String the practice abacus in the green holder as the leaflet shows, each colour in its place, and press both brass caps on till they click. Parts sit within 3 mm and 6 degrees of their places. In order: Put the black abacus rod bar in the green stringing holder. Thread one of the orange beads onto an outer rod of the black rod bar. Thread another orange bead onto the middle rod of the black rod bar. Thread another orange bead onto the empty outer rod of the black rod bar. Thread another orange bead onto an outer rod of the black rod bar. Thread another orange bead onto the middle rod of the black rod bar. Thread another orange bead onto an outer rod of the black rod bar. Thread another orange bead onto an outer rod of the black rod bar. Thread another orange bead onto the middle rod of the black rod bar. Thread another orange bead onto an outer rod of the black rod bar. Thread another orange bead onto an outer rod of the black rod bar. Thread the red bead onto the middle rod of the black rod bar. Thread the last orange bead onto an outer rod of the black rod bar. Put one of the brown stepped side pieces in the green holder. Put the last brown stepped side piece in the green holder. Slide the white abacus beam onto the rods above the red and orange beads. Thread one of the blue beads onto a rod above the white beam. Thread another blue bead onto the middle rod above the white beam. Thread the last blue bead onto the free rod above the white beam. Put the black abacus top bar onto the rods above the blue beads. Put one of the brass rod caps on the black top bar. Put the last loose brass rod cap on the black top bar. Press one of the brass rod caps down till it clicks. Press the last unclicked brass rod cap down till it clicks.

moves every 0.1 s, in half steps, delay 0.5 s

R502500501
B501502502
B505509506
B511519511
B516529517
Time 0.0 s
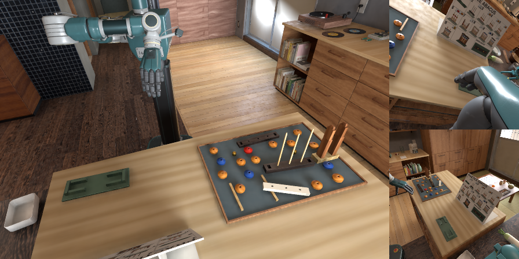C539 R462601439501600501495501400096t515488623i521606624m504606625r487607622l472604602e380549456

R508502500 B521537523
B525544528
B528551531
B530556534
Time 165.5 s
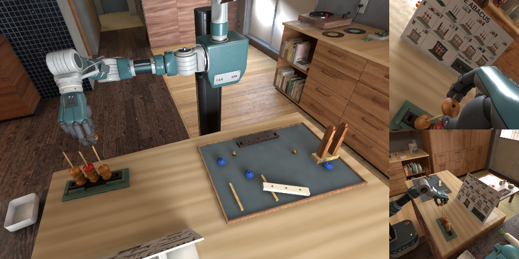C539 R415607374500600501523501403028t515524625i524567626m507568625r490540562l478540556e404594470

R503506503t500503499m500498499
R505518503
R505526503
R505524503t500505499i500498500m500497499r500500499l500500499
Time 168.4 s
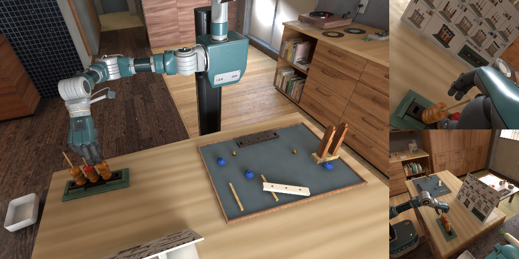C539 R414628374499600500522501402039t515520624i524573625m506574625r490541562l478540555e403595478

R503434503l500500501
R502446501
R501466502
R501484502
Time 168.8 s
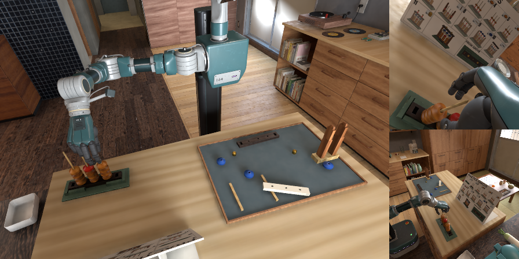C539 R414626374499600500522501402040t515519624i524575625m506575625r491540565l479539558e403595477

hold
hold
hold
hold
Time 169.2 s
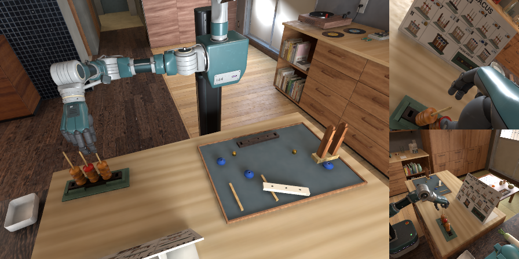C539 R414613374499600500522500402040t515519624i524575625m506575625r491540566l479539559e403594473

Re500496500
Re499490502
Re499484504
R502500501e500480506
Re498478509
Re498476509
Re498472509
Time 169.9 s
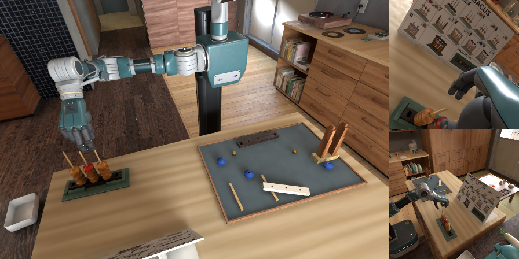C539 R414612374499600501522501402040t515519624i524575625m506575625r491540566l479539559e403594473

Re498468509
Re498466509
R502500501e498464509
Re500460508
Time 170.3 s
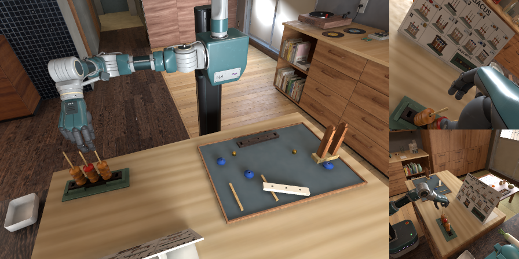C539 R414612374499600501522501402040t515519624i524575625m506575625r491540566l479539559e403591474

Re500456506
Re500458506
Re499462504
Re499462502
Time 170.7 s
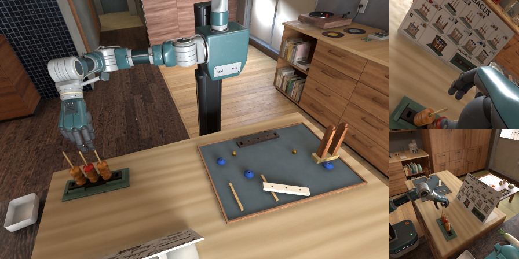C539 R414612374499600501522501402040t515519624i524575625m506575625r491540566l479539559e403584476

R502498499e501458502
Re500460500
Re500466500
Re499468498
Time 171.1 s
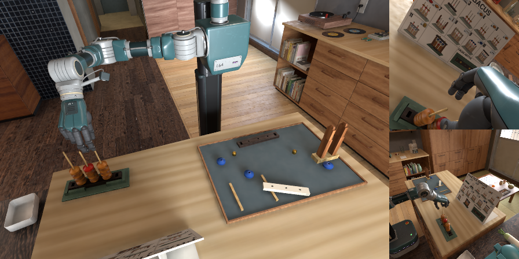C539 R414612374499600501522501402040t515519624i524575625m506575625r491540566l479539559e403576478

Re499466498
Re499460498
Re501456496
Re499458496
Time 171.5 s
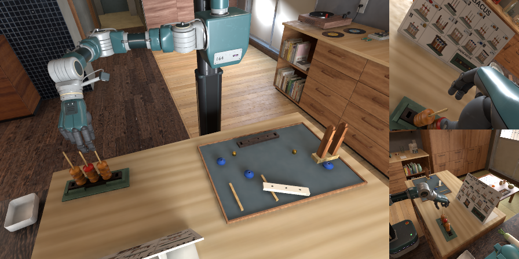C539 R414612374499600501522501402040t515519624i524575625m506575625r491540566l479539559e403567479

Re500460494
Re500460492
Re501456489
Re501458489
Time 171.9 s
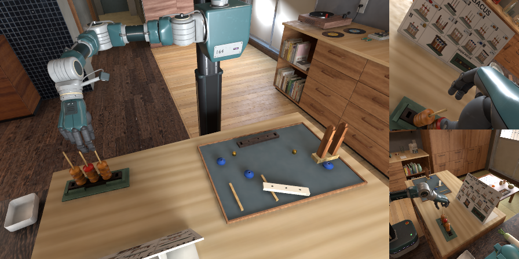C539 R414612374499600501522501402040t515519624i524575625m506575625r491540566l479539559e403560479

R502498501e500466492
Re501466489
Re501462487
Re502460485
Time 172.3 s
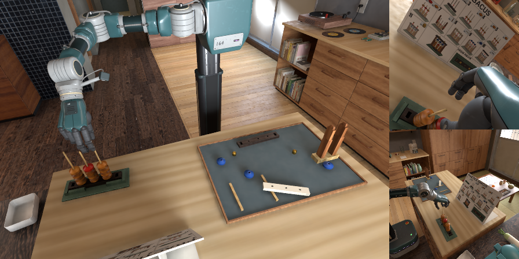C539 R414612374499600501522501402040t515519624i524575625m506575625r491540566l479539559e403551478

R502498501e500466485
Re502468485
Re501472487
Re501478489
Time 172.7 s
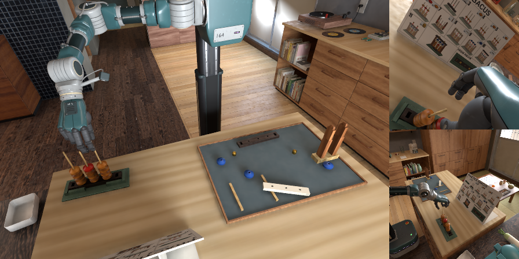C539 R414612374500600500522500402040t515519624i524575625m506575625r491540566l479539559e403543477

R502496501e502484491
Re502488491
Re500490494
hold
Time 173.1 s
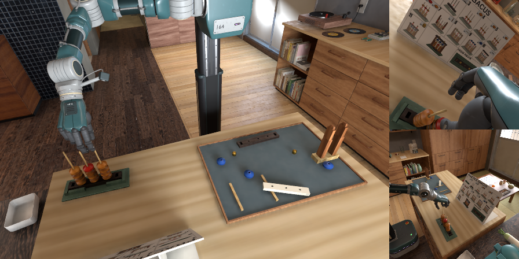C539 R414612374500600500522500402040t515519624i524575625m506575625r491540566l479539559e403536474

hold
hold
hold
R518486503
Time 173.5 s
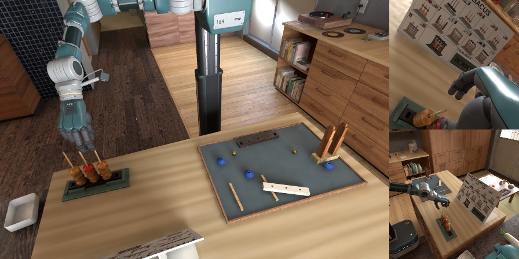C539 R414612374500600500522501402040t515519624i524575625m506575625r491540566l479539559e403531473

R538478504
R570474506
R595476507
R612478507
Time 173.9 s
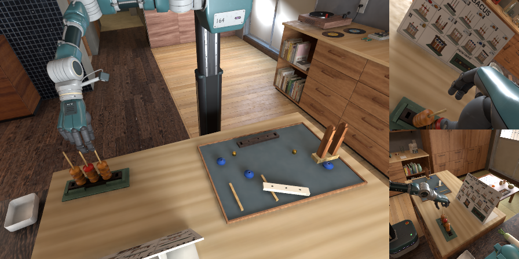C539 R414612374500600500522501402040t515519624i524575625m506575625r491540566l479539559e404531473

R618482505501498498500
R619484504
R620488506
R618490507
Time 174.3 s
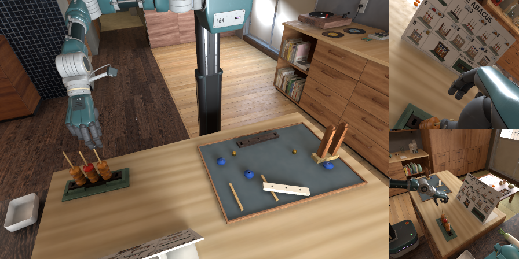C539 R423608375499600500522500402040t515519624i524575625m506575625r491540566l479539559e403530474

R618490507
R618490507
R621492508
R621494508500498500500e530512421
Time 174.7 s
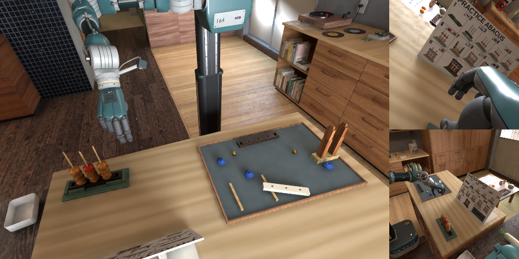C539 R446605375500600500522500403040t515519624i524575625m506575625r491540566l479539559e404530469

R618494507e539510417
R618494507e547510414
R616496507e553514415
R618496507502500499500e565514412
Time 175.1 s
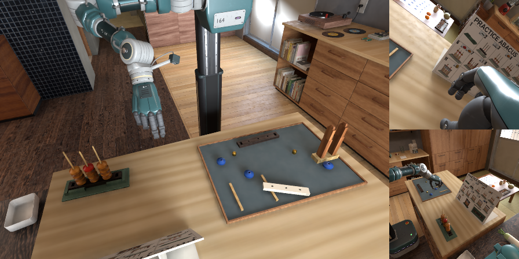C539 R470603376500600500522500402040t515519624i524575625m506575625r491540566l479539559e407533458

R618496507
R618496507500498500500
R616498507
R617502509
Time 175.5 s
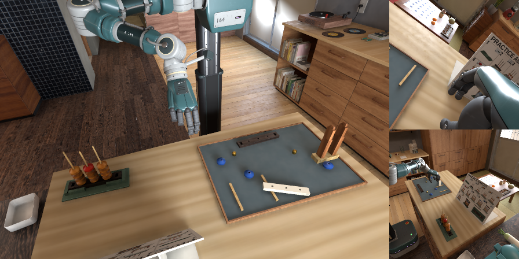C539 R495602377500600500523500403040t515519624i524575625m506575625r491540566l479539559e415535441

R617504509e597510436
R614506506
R603508505
R579512507
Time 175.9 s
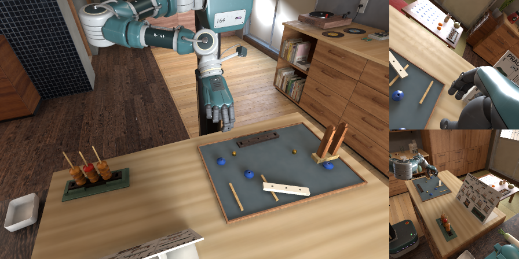C539 R519602378500600500523500403040t515519624i524575625m506575625r491540566l479539559e431539423

R552514507
R524508504
hold
hold
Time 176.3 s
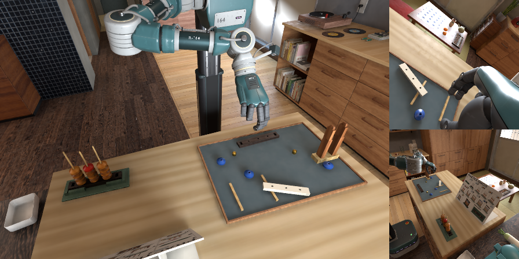C539 R542603379500600500524500403040t515519624i524575625m506575625r491540566l479539559e451541409

hold
R503500503
B500507500
B501519500
